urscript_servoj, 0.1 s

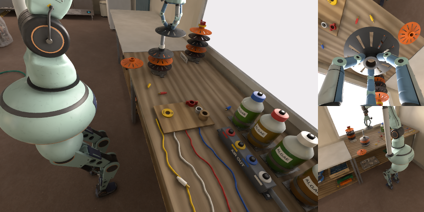R joints -6 17 87 -1 69 -69, 497 47 1113, 0 -1 -100, 26 97 -1, 32, tips 0 -24 146, 21 12 146, -21 12 146. Torso joints 283. Base. Camera 6 -614 1324, 44 60 -67, 85 -51 10
servoj([-0.1007, 0.2899, 1.5249, -0.0247, 1.1967, -1.2012])
rq_move(197)
set_thumb([0.000, -0.024, 0.146])
set_index([0.021, 0.012, 0.146])
set_middle([-0.021, 0.012, 0.146])
set_torso([0.283])
set_base([0.000, 0.000, 0.0000])

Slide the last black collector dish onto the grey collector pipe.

servoj([-0.2067, 0.3462, 1.4347, -0.0306, 1.2317, -1.0956])
rq_move(223)
set_thumb([0.000, -0.013, 0.142])
set_index([0.007, 0.005, 0.139])
set_middle([-0.006, 0.004, 0.139])
